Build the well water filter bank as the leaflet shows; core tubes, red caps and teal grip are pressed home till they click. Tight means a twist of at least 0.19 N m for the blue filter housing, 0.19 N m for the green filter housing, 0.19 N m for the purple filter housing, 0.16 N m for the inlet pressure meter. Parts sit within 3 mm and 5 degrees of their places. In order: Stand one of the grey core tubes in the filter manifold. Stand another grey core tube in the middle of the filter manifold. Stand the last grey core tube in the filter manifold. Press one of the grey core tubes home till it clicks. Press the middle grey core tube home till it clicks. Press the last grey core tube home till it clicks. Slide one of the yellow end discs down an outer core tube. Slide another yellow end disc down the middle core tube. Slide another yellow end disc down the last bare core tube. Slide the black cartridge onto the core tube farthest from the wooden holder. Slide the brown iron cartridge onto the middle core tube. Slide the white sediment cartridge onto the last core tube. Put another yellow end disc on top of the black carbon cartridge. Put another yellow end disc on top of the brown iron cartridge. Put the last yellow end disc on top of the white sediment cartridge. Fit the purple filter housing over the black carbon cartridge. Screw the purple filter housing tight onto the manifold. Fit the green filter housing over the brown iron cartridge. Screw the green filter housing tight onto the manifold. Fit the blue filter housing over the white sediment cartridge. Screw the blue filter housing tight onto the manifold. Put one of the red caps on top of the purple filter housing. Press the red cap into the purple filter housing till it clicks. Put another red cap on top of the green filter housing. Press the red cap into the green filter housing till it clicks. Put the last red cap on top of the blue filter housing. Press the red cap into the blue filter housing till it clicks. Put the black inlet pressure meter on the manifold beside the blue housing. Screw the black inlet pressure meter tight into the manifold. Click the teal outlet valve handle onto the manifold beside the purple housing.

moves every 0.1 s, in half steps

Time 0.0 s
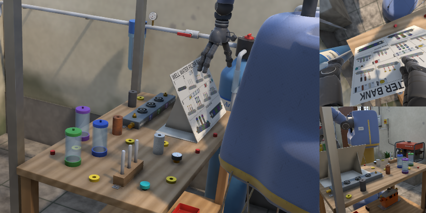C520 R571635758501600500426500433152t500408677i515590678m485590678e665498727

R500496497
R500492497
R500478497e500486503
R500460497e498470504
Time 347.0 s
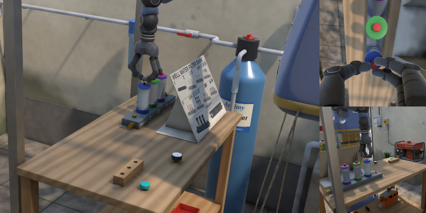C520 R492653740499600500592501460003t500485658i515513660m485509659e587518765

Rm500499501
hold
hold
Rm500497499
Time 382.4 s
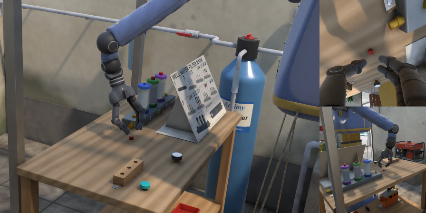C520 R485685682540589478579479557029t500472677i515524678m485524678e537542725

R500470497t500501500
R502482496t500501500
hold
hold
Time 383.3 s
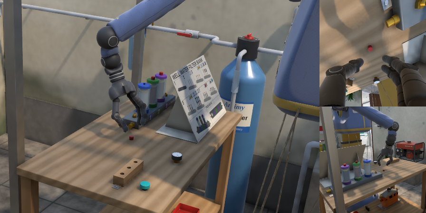C520 R485680682540589478579479557050t500463681i515535682m485536682e538539726

Rt500452494i500543496
Rt500471493i500531494m500529494
hold
Rt500496498
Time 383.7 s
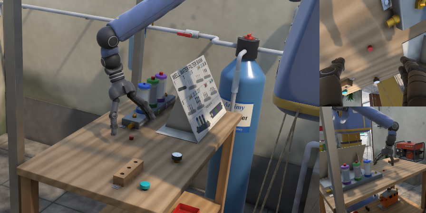C520 R485680682540589478579479557152t500409677i515588679m485589679e538539726

Rt500499499i500501499m500501499
R501498499501502501500t500508500i500491500m500492500
R500500500504506502500t500513500i500488500m500489500
R501504501506510503500t500512500i500489500m500489500
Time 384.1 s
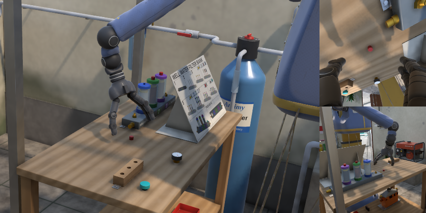C520 R485680682539589478580479556144t500416677i515582679m485583679e538539727

R503504500507510505500t500509499i500490499m500490499
R503504500507510505500t500506500i500489500m500490500
R500504497508510503500t500506500i500489500m500489500
R500504497508512503500t500506500i500488500m500489500
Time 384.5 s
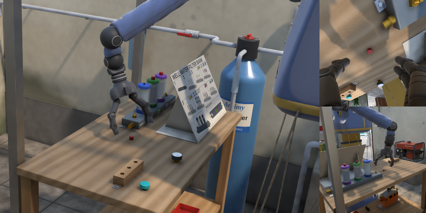C520 R485682683535592480585478548121t500426677i515569678m485570678e540540729

R500504497507512505500t500507500i500489500m500489500
R503504500507514505500t500507500i500489500m500489500
R504504499510514505500t500508500i500488500m500489500
R501502499510514505500t500508500i500488500m500489500
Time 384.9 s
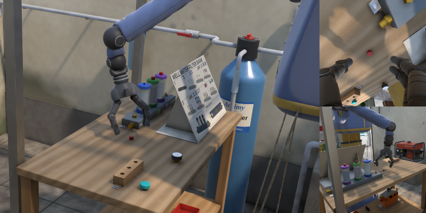C520 R485683683531593482589478540103t500433677i515558678m485559678e543541732

R500502497508514506500t500509500i500488496m500489498
R500504497508514506500t500509500i500488490m500488493
R501504499508514506500t500509500i500488484m500488488
R503504497508516506500t500509500i500489486m500487484
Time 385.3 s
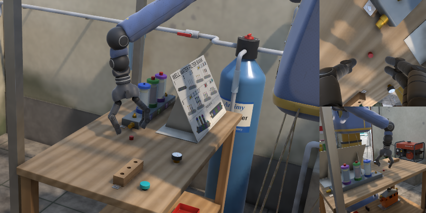C520 R484685683526595485594479529077t500443677i515541672m485544674e545542734

R503504497508516506500t500511494i500489491m500489488
R503504497508516506500t500512489i500489496m500490493
R503504497508516506500t500512485i500491499m500490498
R501504499507516507500t500512487m500494500
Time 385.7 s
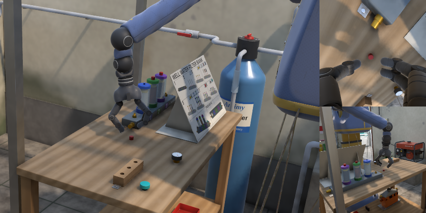C520 R485686683519597489597482515046t500460667i515527660m485529660e548543737

R501504499507516507500t500510492i500495500m500495500
R503504497505516506500t500508496i500496500m500495500
R502504496507514505500t500506499
R503504497508514506500t500505500
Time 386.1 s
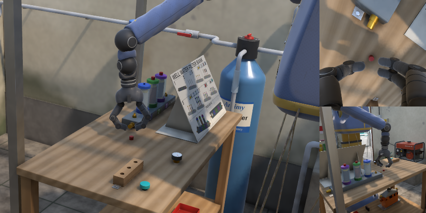C520 R485688683514599491599486503029t500470658i515522660m485522660e550545739

R502502496507516507500t500507500
R501504499505516506500t500503499i500499499m500499499
R501504499505514506500t500503500i500499500m500499500
R503504497504514507500t500500499
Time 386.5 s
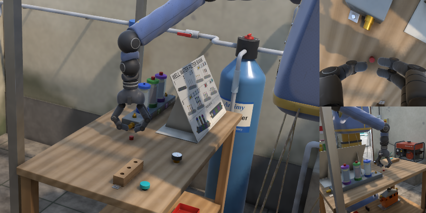C520 R485689683509599495599491491023t500476658i515521660m485521660e552547740

R502504496504514507500t500502499i500498499m500498499e508506506
R503506497505512506500t500502500i500501500m500501500
R503504497505512506500i500501500m500501500
R503504497504512504500
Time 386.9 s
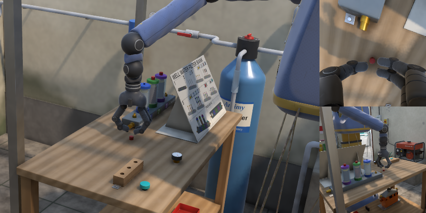C520 R485691683505600497598495482020t500477658i515520659m485520660e554548741

R500504497503510506500
R500504497503510506500
R501504499504508504500
R503500497503506503500
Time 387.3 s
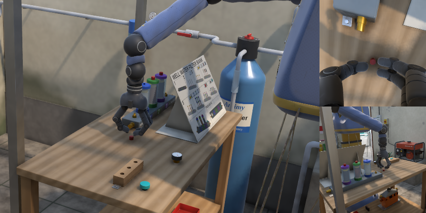C520 R485692683501600499597499474021t500478658i515521660m485521660e555549742

hold
hold
R500500497
R499510499
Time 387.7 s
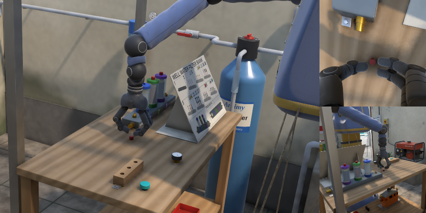C520 R485692683500600500596500473021t500478658i515521660m485521660e555550742

R499520499
R500526500
R500526500t500504500i500496500m500496500
R500516500m500495500
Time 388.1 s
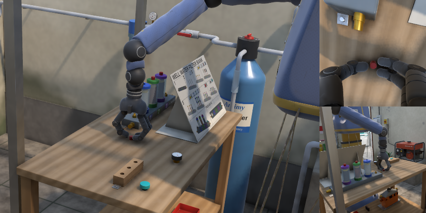C520 R485697683500600500596500473021t500478658i515521660m485521660e555553741

R500504497t500504500i500495500
R502498496t500503500i500495500m500495500
Rt500503500i500496500m500495500
Rt500503500i500496500
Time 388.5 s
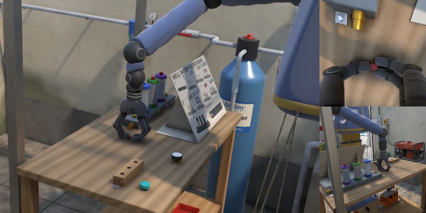C520 R484699683500600500596500473009t500483658i515515660m485515660e555554741

Rt500499500i500496500m500499500
Rt500498500i500495500m500501500
Rt500501499i500500499m500499499
Rt500504498i500500499m500497499
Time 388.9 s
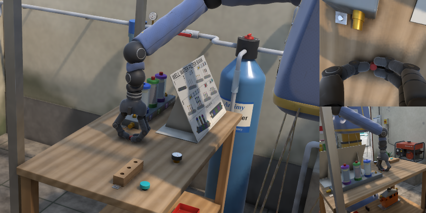C520 R484699683500600500596500473008t500482659i515512660m485514660e555554741

Rt500504499i500502500m500498500
Rt500502499
Ri500499500
Rt500502499m500498499
